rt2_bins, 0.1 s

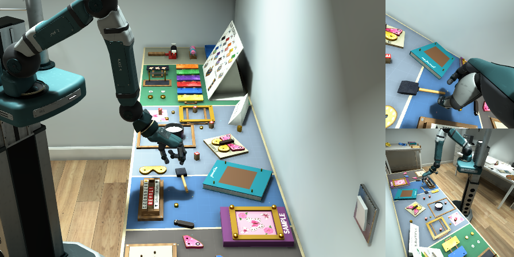R 494 220 104, 6 13 -99, 95 30 10, 22, tips 15 21 125, 15 73 125, 6 44 74. Base. Camera 1319 -933 1017, -48 73 -48, 83 55 1

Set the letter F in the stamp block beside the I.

0 126 149 128 142 133 121 197 128 128 128 128 128 128 128 128 128 128 128 128
